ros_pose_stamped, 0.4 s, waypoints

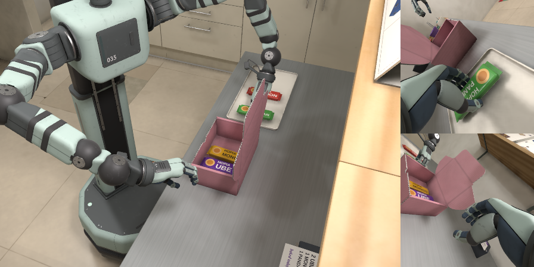R 600 -133 988, 16 40 -90, 33 84 43, 30, tips 13 18 104, 18 60 105, 3 60 105, -10 61 102. L 427 340 842, 0 0 -100, -46 89 0, 40, tips 13 -13 104, 18 -65 105, 3 -65 105, -10 -65 102. Base. Camera 1126 -528 1779, -55 47 -69, 66 75 -1
right_pose: {position: {x: 0.5996, y: -0.1329, z: 0.9877}, orientation: {x: 0.184, y: 0.958, z: 0.216, w: 0.044}}
right_gripper: {position: 0.0295}
right_thumb: {thumb_x: 0.0129, thumb_y: 0.0184, thumb_z: 0.1043}
right_index: {index_x: 0.0177, index_y: 0.0605, index_z: 0.1053}
right_middle: {middle_x: 0.0033, middle_y: 0.0605, middle_z: 0.1050}
right_ring: {ring_x: -0.0104, ring_y: 0.0612, ring_z: 0.1023}
left_pose: {position: {x: 0.4268, y: 0.3396, z: 0.8424}, orientation: {x: -0.235, y: 0.972, z: -0.002, w: 0.002}}
left_gripper: {position: 0.0396}
left_thumb: {thumb_x: 0.0131, thumb_y: -0.0132, thumb_z: 0.1044}
left_index: {index_x: 0.0176, index_y: -0.0653, index_z: 0.1052}
left_middle: {middle_x: 0.0034, middle_y: -0.0653, middle_z: 0.1051}
left_ring: {ring_x: -0.0103, ring_y: -0.0651, ring_z: 0.1021}
base: {forward: 0.0000, left: 0.0000, turn_left: 0.000}

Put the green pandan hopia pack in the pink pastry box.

right_pose: {position: {x: 0.5993, y: -0.1329, z: 0.9880}, orientation: {x: 0.184, y: 0.958, z: 0.217, w: 0.044}}
right_gripper: {position: 0.0296}
right_thumb: {thumb_x: 0.0131, thumb_y: 0.0181, thumb_z: 0.1043}
right_index: {index_x: 0.0176, index_y: 0.0609, index_z: 0.1054}
right_middle: {middle_x: 0.0034, middle_y: 0.0602, middle_z: 0.1052}
left_pose: {position: {x: 0.4213, y: 0.3097, z: 0.9020}, orientation: {x: -0.235, y: 0.972, z: -0.002, w: 0.002}}
left_gripper: {position: 0.0248}
left_thumb: {thumb_x: 0.0137, thumb_y: -0.0252, thumb_z: 0.1026}
left_index: {index_x: 0.0170, index_y: -0.0575, index_z: 0.1042}
left_middle: {middle_x: 0.0035, middle_y: -0.0607, middle_z: 0.1047}
left_ring: {ring_x: -0.0100, ring_y: -0.0639, ring_z: 0.1019}
base: {forward: 0.0001, left: -0.0001, turn_left: 0.000}
